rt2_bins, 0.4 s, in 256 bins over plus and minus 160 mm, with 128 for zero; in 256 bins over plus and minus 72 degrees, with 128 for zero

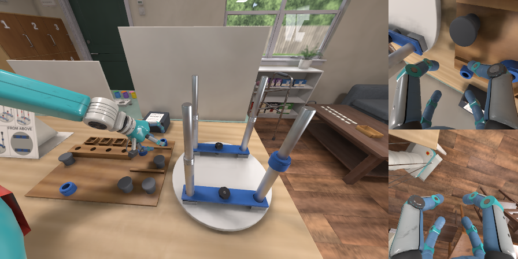R 296 -400 1236, 0 0 -100, 1 -100 0, 47, tips 0 -30 123, 29 0 123, 0 30 123, -30 0 123. L 409 386 881, 60 -17 -78, -78 10 -62, 66, tips 0 40 123, 39 0 123, 0 -39 123, -39 0 123. Base. Head 32 36. Camera 150 46 1222, 69 43 -59, 53 -85 0

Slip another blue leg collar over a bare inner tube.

0 128 128 128 128 128 128 161 128 128 128 128 128 128 128 128 128 128 128 128 132 133 130 116 124 154 122 128 128 128 128 128 128 128 128 128 128 128 128 128 128 128 128 128
